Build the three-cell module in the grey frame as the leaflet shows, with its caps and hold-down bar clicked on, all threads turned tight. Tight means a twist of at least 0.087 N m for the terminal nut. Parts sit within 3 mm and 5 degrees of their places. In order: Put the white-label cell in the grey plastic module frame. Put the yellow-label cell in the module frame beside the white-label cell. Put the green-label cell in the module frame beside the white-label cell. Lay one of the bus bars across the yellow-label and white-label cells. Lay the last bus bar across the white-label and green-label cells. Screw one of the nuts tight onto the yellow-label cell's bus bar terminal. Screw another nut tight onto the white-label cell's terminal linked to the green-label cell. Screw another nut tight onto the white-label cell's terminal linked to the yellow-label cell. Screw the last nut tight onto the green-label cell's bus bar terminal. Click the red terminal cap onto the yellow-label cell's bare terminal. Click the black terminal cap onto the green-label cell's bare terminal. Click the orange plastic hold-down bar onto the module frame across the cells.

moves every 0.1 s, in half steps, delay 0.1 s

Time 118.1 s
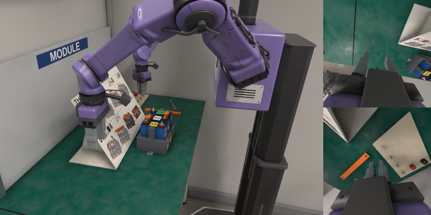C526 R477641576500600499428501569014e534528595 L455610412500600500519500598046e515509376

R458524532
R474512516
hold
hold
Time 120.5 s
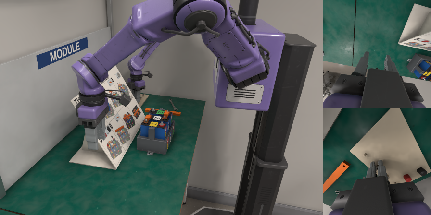C526 R470656584499600500429500570009e527540593 L454610412500600500519500598046e515509376

R505480498
R522472489500498500500e519474510
R542464475500496500500e528460512
R564456447501488498500e535446511
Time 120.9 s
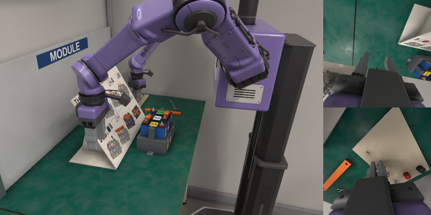C526 R471653583499600500428500570009e528538593 L454610412500600500519500598046e515509376

R576446420501478498500
R578440394501468498500
R576436375500460500500
R572438362501456498500e505434469
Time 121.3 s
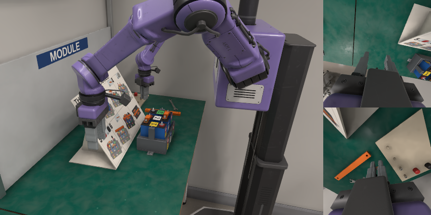C526 R483644571499600500420499561009e533528594 L455610412500600500519500598046e515509376

R565440354499452497500
R559444348499450497500
R554446345498446499500
R550450343500444500500e464460431
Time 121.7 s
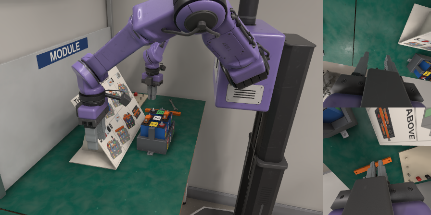C526 R493635548499600500407499538009e533518588 L455610412500600500519500598046e515510376

R546454339500444500500e457470423
R542458337500444500500e453478417
R540462338498442499500
R537468339498442499500
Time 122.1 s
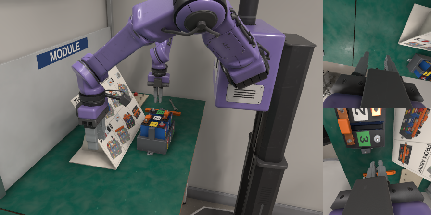C526 R500627522499600501400499508009e527511575 L454610412500600500519500598046e515509376

R533476341498444499500
R529488357498450499500e452512405
R523500379498458499500
R517512416498470499500
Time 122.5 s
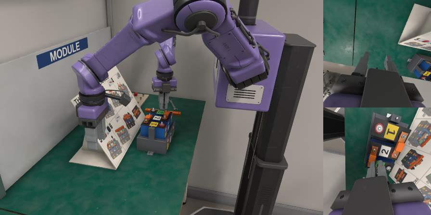C526 R505623498499600501402499478009e519510559 L454610412500600500519500598046e515509376

R510518447498482499500
R505516473
R502510488498496499500
hold
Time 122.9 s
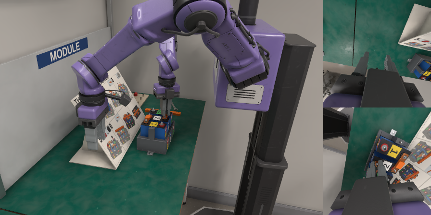C526 R507626490500600500405500468009e515513550 L454610412500600500519500598046e515509376

hold
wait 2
R501500503
R503502504
R505504503
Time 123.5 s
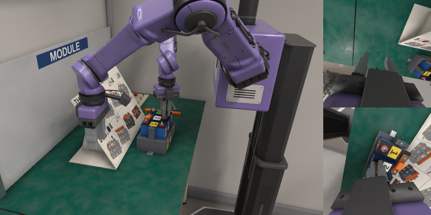C526 R507626489500600500405500467009e514514550 L454610412500600500519500598046e515509376

R504508502
R502510501
R502512501
R500512500
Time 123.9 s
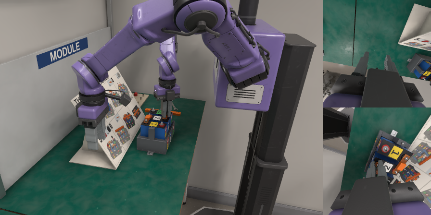C526 R507627490500600500405500467009e514514550 L454610412500600500519500598046e515509376

R500512500
R500510500
hold
hold
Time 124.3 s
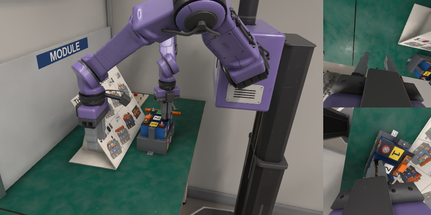C526 R507629490500600500405500467009e514515549 L454610412500600500519500598046e515509376

hold
R498502499500532500500
R494502499500568500500e508482477
R491502500500606500500
R490502502500630500500
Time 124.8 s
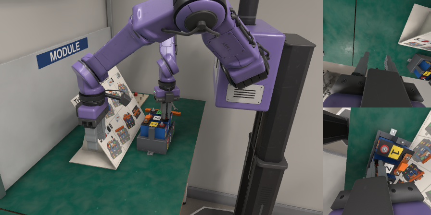C526 R507629490500600500402500481009e514514547 L454610412500600500519500598046e515509376

R489502503500642500500e524460445
R490502506500648500500e528460442
R491502509500650500500e531462442
R493502510500644500500e533466441
